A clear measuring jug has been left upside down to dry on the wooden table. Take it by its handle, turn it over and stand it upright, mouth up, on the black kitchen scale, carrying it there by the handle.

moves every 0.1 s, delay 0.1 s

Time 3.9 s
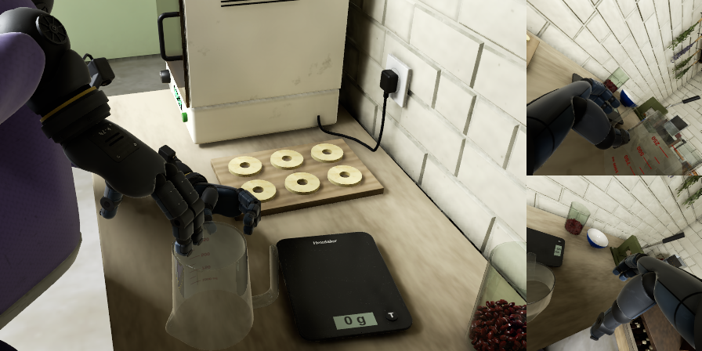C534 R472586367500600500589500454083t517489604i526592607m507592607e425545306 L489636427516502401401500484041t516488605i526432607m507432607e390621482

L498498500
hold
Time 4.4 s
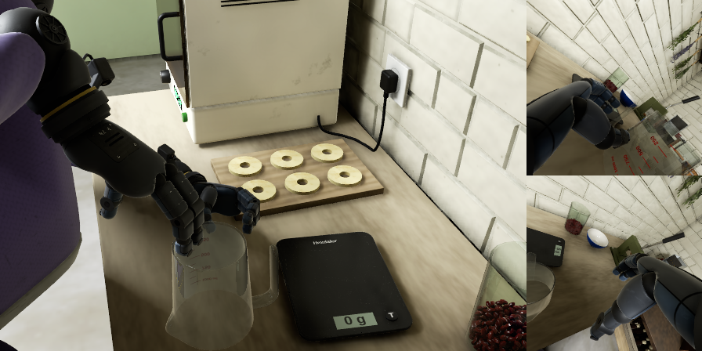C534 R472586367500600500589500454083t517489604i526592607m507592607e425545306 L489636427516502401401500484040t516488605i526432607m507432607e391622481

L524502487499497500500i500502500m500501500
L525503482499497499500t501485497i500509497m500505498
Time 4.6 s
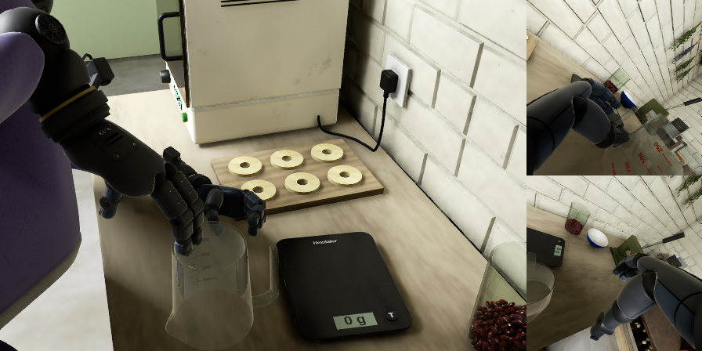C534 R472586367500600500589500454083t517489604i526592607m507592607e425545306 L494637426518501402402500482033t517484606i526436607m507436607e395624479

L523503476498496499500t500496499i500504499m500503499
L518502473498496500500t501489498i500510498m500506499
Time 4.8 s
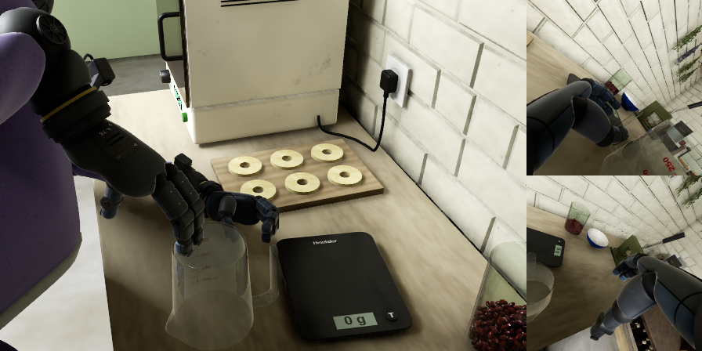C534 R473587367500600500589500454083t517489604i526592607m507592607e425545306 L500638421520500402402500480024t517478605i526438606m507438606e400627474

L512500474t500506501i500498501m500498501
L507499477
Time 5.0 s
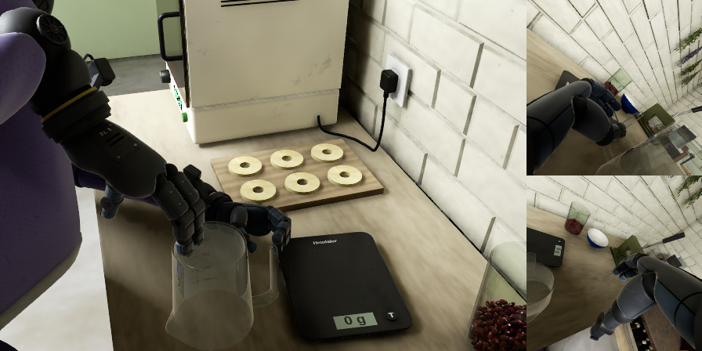C534 R473587367500600500589500454083t517489604i526592607m507592607e425545306 L504638415523498403403500477018t517475604i526441605m507441605e403629470

L504499482
L503499488
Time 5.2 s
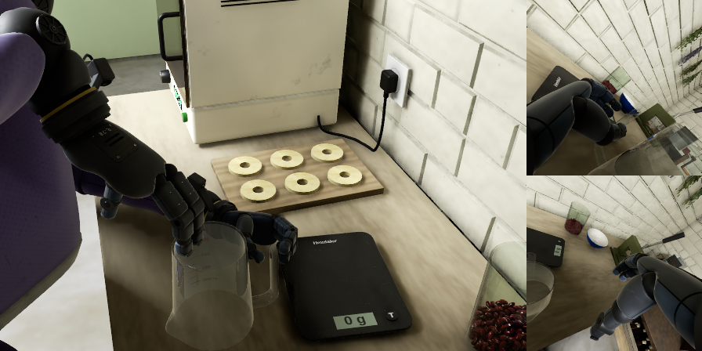C534 R472586367500600500589500454083t517489604i526592607m507592607e425545306 L505638411523498403403500477024t517479605i526439606m507439606e404629469

L500499493
L499498498
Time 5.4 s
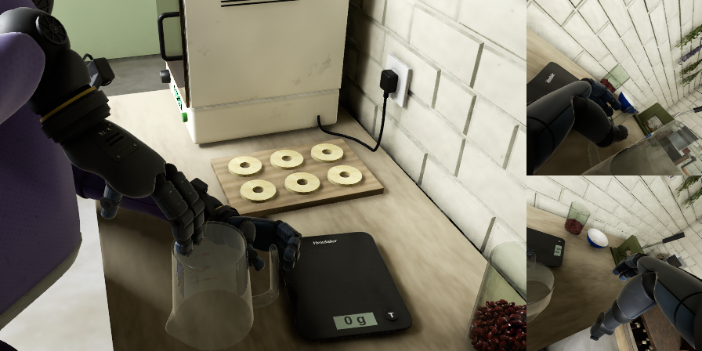C534 R472586367500600500589500454083t517489604i526592607m507592607e425545306 L506639408523498403403500477029t517482605i526437606m507437606e405630468

hold
hold
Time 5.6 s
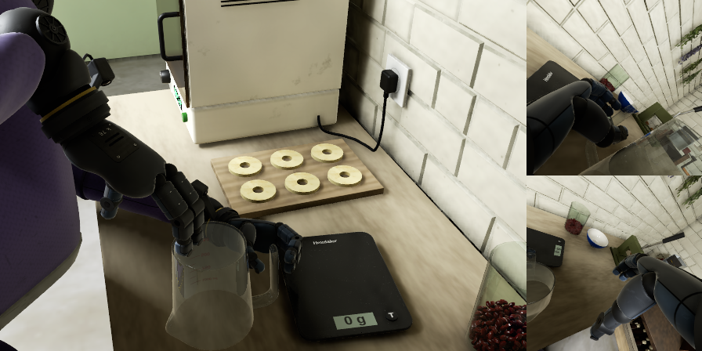C534 R472586367500600500589500454083t517489604i526592607m507592607e425545306 L506638408523498403403500477029t517482605i526437606m507437606e405630468

Lt500495500i500505500m500505500
hold
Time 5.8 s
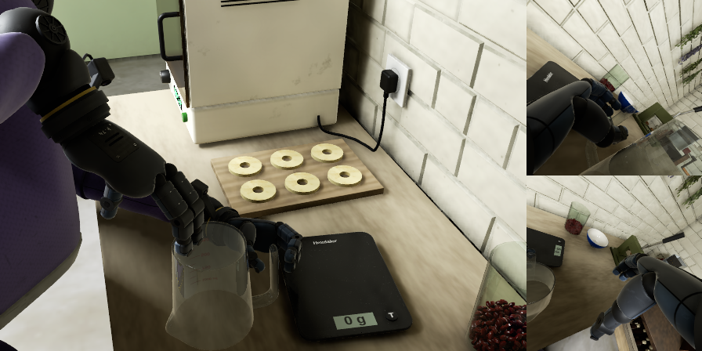C534 R472586367500600500589500454083t517489604i526592607m507592607e425545306 L506638408523498403403500477027t517481605i526438606m507438606e405630468

Li500505500m500505500
Lt500497500i500505500m500505500
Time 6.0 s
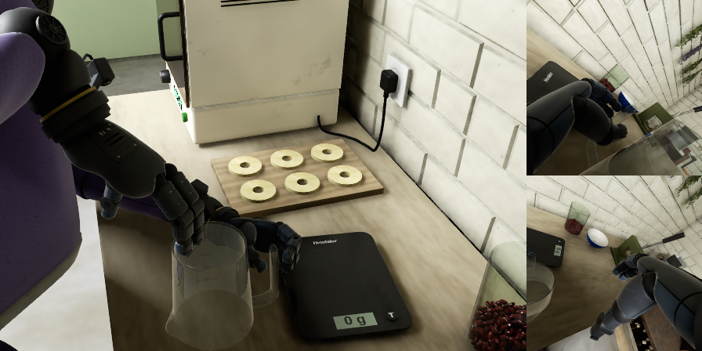C534 R472586367500600500589500454083t517489604i526592607m507592607e425545306 L506638408523498403403500477020t517478605i526442606m507442606e405629468

Lt500497500i500505500m500505500
Li500505500m500505500
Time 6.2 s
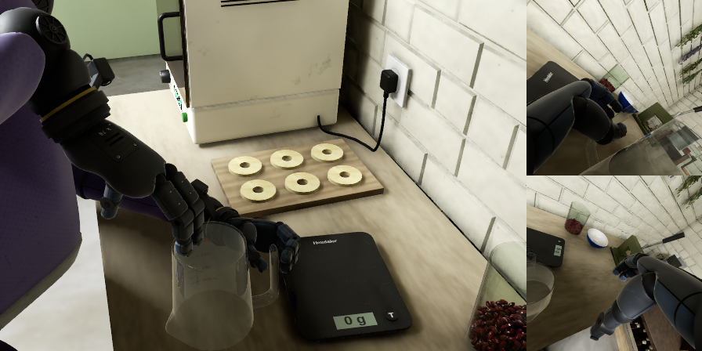C534 R472586367500600500589500454083t517489604i526592607m507592607e425545306 L506638408523498403403500477016t517476605i526445606m507445606e405629468

Lt500497500i500505500m500505500
Lt500497500i500505500m500505500
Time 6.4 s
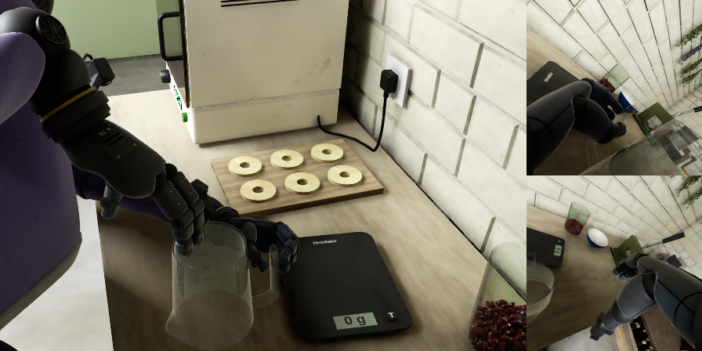C534 R472586367500600500589500454083t517489604i526592607m507592607e425545306 L506638408523498403403500477012t517475605i526447606m507447606e405629468

Lt500497500i500505500m500505500
Lt500496500i500505500m500499500
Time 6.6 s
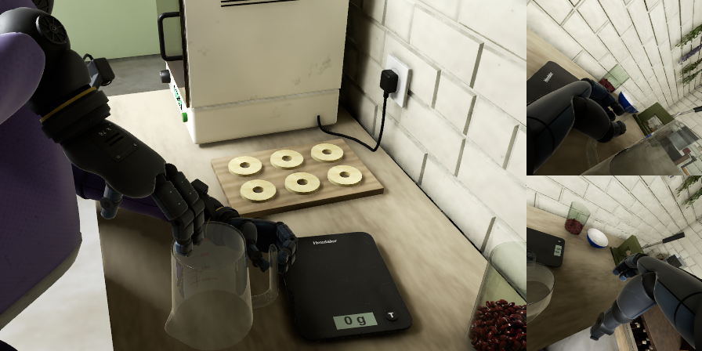C534 R472586367500600500589500454083t517489604i526592607m507592607e425545306 L506638408523498403403500477008t517474606i526451607m507451607e405629468

Lt500501500i500505500
Lt500493498i500505498m500503499
Lt502478492i500515492m500508496
Lt504466483i500522486m500513493
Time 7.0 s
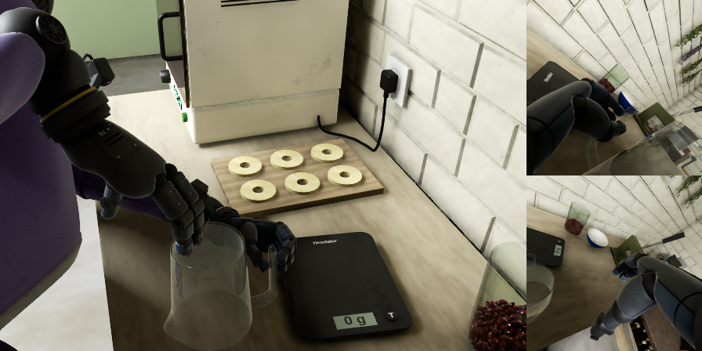C534 R472586367500600500589500454083t517489604i526592607m507592607e425545306 L506638408523498403403500477005t517473605i526452606m507452606e405629468

Lt505465481i500524484m500513493
Lt505465481m500514493
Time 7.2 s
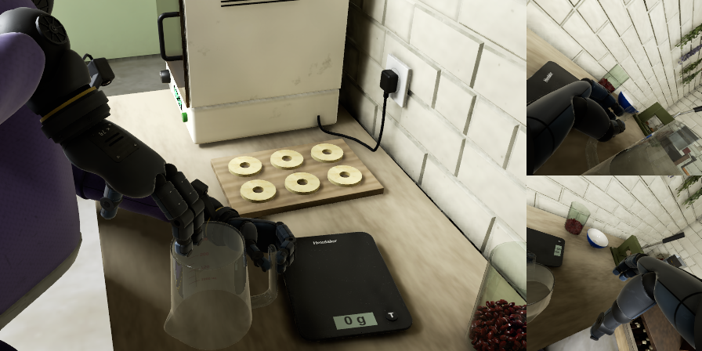C534 R472586367500600500589500454083t517489604i526592607m507592607e425545306 L506638408523498403403500477003t517471605i526452606m507452606e405630468

hold
hold
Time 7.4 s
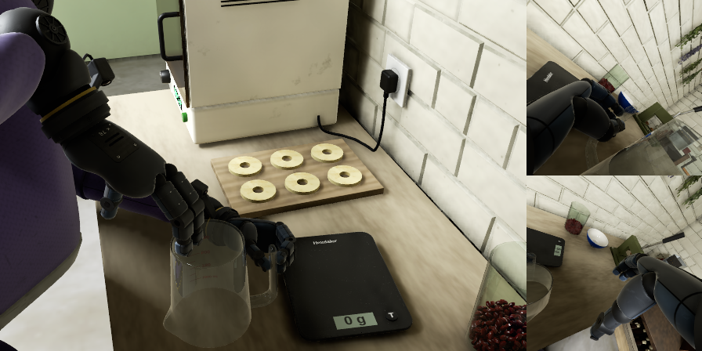C534 R472586367500600500589500454083t517489604i526592607m507592607e425545306 L506638408523498403403500477003t517471605i526452606m507452606e405630468

hold
L500490499500500499500e505497510
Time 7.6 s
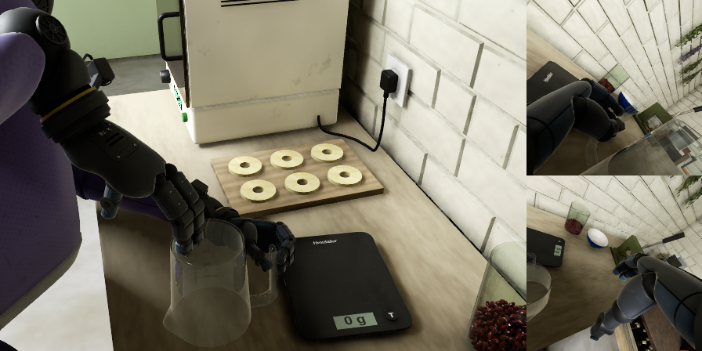C534 R472586367500600500589500454083t517489604i526592607m507592607e425545306 L506638408523498403403500477003t517471605i526452606m507452606e405630468

L501480499501500498500e509495519
L502473499504501495500e513494523
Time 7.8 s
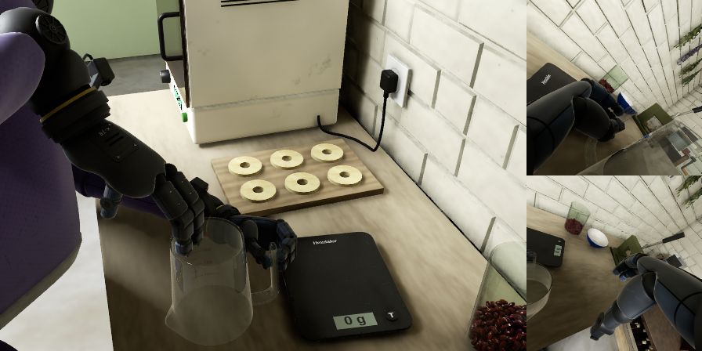C534 R472586367500600500589500454083t517489604i526592607m507592607e425545306 L507634408523499403403502477003t517471605i526452606m507452606e407628472

L505469499506502492500e518493523
L508467498508502488500e522493521
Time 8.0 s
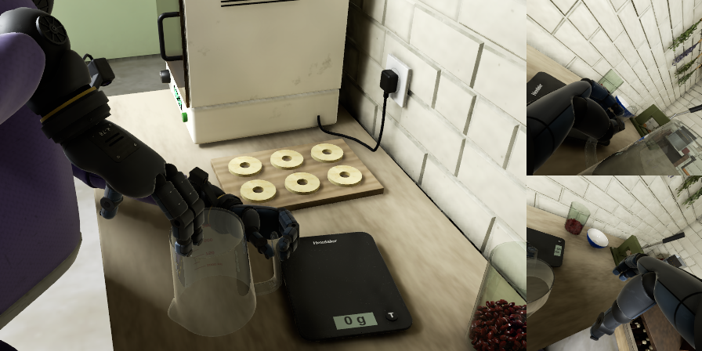C534 R472586367500600500589500454083t517489604i526592607m507592607e425545306 L508628408522502402403509479003t517471605i526452606m507452606e410627477

L509468497510502486500e524493517
L510470496511502485500e524493513
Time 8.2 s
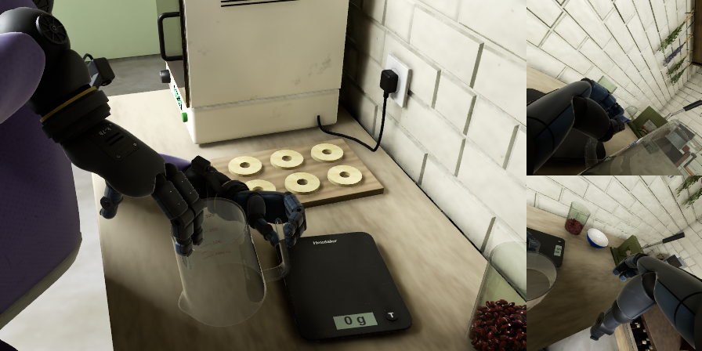C534 R472587367500600500589500454083t517489604i526592607m507592607e425545306 L510622407521507402404520481003t517471605i526452606m507452606e415626480

L509472497511502485500e523493511
L509474497510501485500e522493509
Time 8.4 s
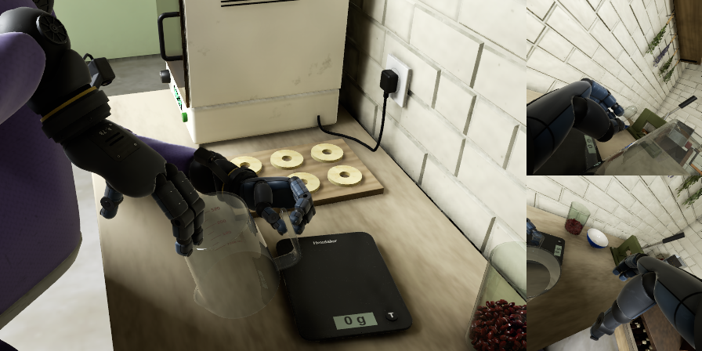C534 R473586367500600500589500454083t517489604i526592607m507592607e425545306 L512616406520513403407533485003t517471605i526452606m507452606e420624483

L508475496510500485500e521493508
L507477496511500485500e519494506
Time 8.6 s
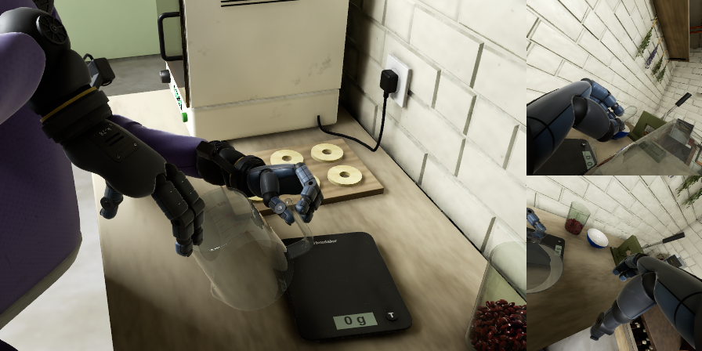C534 R473586367500600500589500454083t517489604i526592607m507592607e425545306 L514612406521516404410542487003t517471605i526452606m507452606e422623483

L506479497511500486500e518494505
L505481497511500486500e516494504
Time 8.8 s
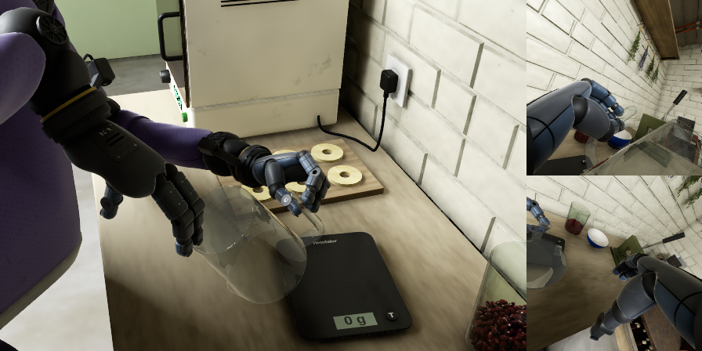C534 R472587367500600500589500454083t517489604i526592607m507592607e425545306 L516607405524523406417555492003t517471605i526452606m507452606e428621485

L504482496511499485500e515494503
L503484496511499485500e514495503
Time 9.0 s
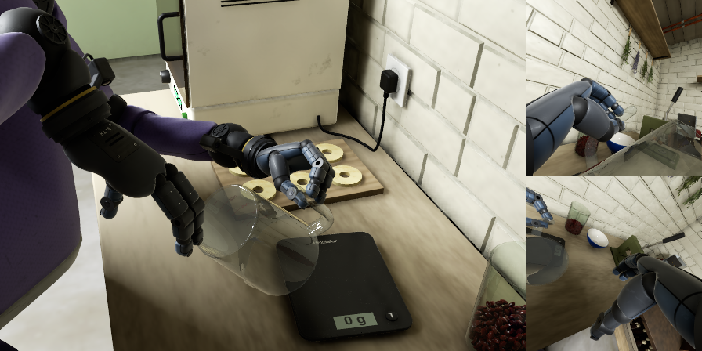C534 R473586367500600500589500454083t517489604i526592607m507592607e425545306 L518604404528528408424564497003t517471605i526452606m507452606e431620486

L502486497511499486500e513495503
L501489497511499486500e511495503
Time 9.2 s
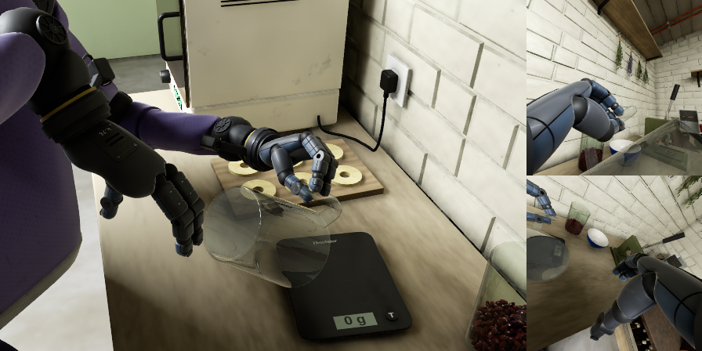C534 R472587367500600500589500454083t517489604i526592607m507592607e425545306 L518602404530531410429571501003t517471605i526452606m507452606e432620486

L501489497511499485500
L500491497512499486500
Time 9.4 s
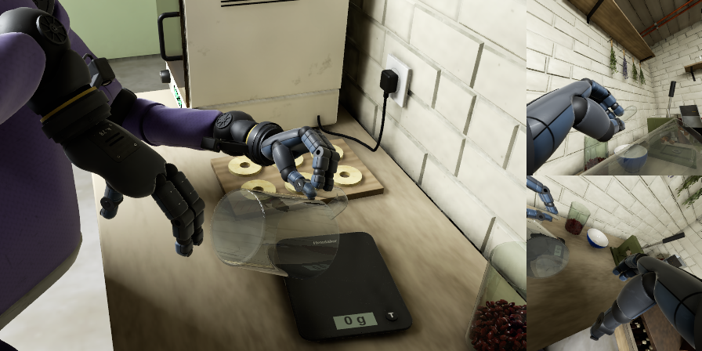C534 R473586367500600500589500454083t517489604i526592607m507592607e425545306 L519599403536536414440579508003t517471605i526452606m507452606e435619487

L500493496512498486500e504502494
L499494497512498486500e502504491
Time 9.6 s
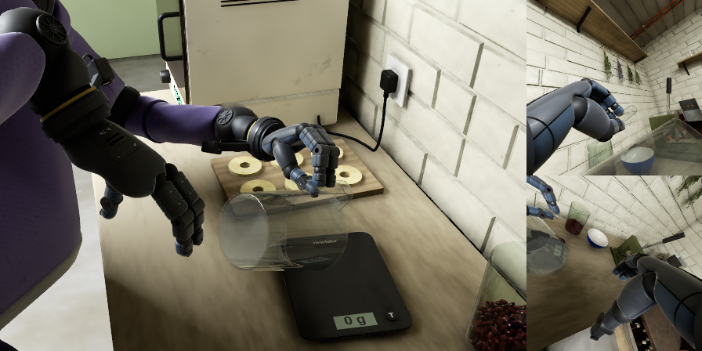C534 R473586367500600500589500454083t517489604i526592607m507592607e425545306 L520598402540539417446583513003t517471605i526452606m507452606e436618488

L499495497512498486500
L499497497512498486500
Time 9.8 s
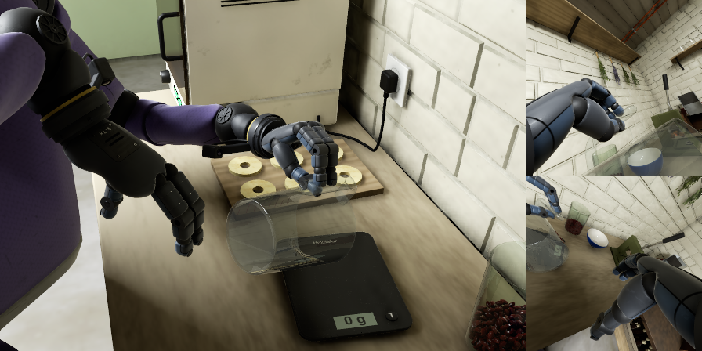C534 R472586367500600500589500454083t517489604i526592607m507592607e425545306 L520597402547542422457588522003t517471605i526452606m507452606e436619486

L499499497512498486500
L498500497513498487500
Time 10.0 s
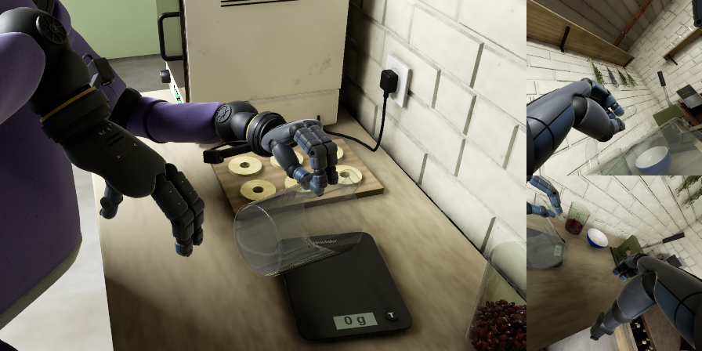C534 R473586367500600500589500454083t517489604i526592607m507592607e425545306 L520598401553544427466589529003t517471605i526452606m507452606e437618487

L498500497513498487500
L498501497513498487500
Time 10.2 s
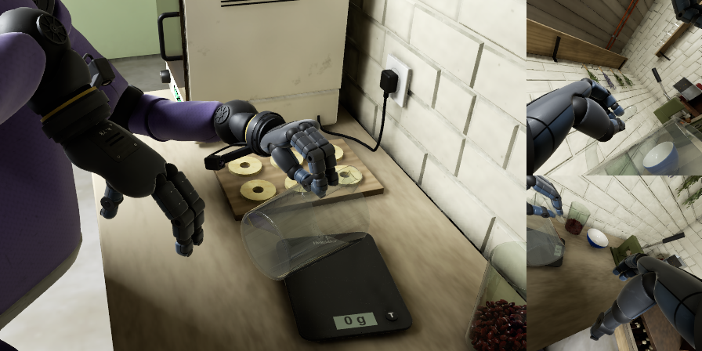C534 R473586367500600500589500454083t517489604i526592607m507592607e425545306 L520598401558545432474589537003t517471605i526452606m507452606e438617488

L499503497513498486500
L499504497513498486500
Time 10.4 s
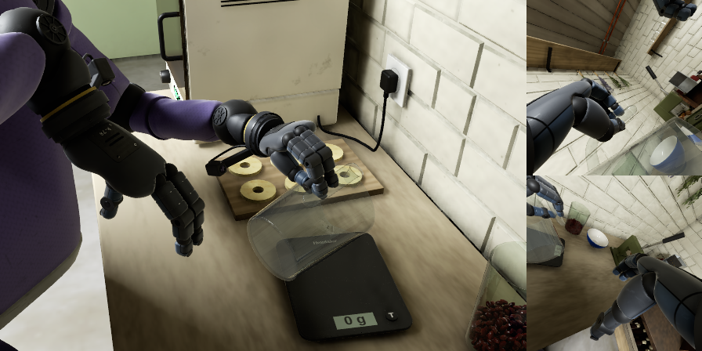C534 R472586367500600500589500454083t517489604i526592607m507592607e425545306 L520599400564545438483587546003t517471605i526453606m507452606e439616489

L499505497513498487500
L499506497513498487500
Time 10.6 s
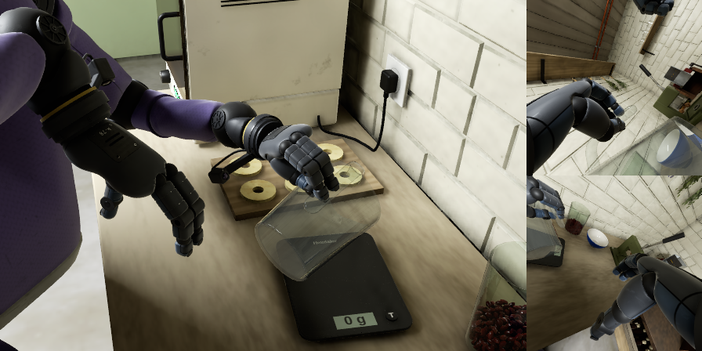C534 R473586367500600500589500454083t517489604i526592607m507592607e425545306 L521600400568544442489585552003t517471605i526453606m507453606e439615489

L499507497514498487500
L499508498514498487500
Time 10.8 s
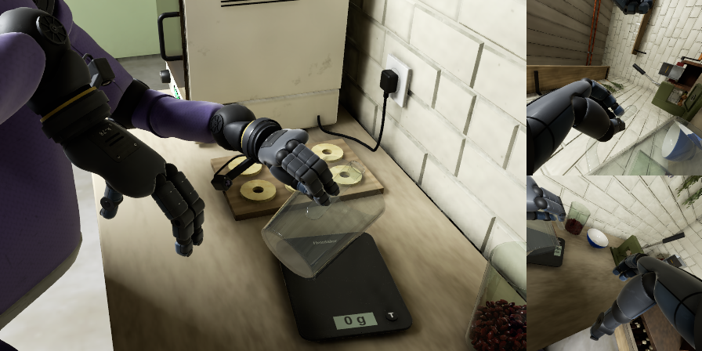C534 R472586367500600500589500454083t517489604i526592607m507592607e425545306 L521602399575543449498578562003t518471605i526453606m507453606e440615489

L499508497513499487500
L499509497514499487500
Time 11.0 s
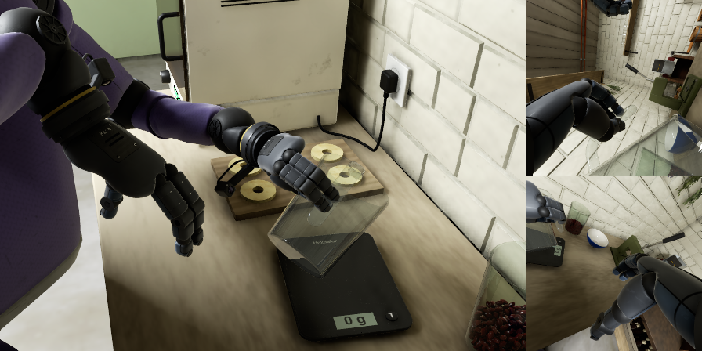C534 R472586367500600500589500454083t517489604i526592607m507592607e425545306 L521604399579540453505572569003t518471605i526453606m507453606e441615490

L500509498514498487500
L499510497514498488500
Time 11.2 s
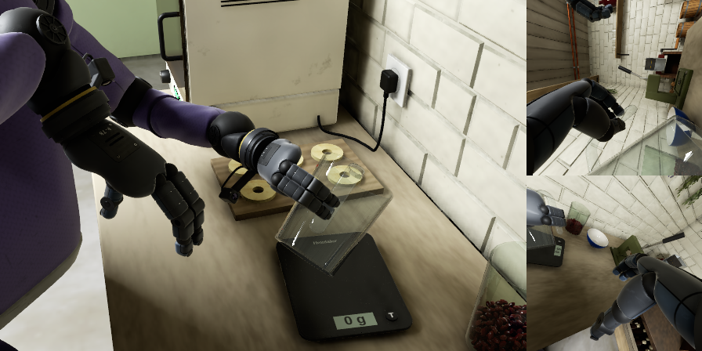C534 R473586367500600500589500454083t517489604i526592607m507592607e425545306 L522607399583536459510564576003t518471605i526453606m507453606e441615489

L500511497514498487500
L500511498514498487500
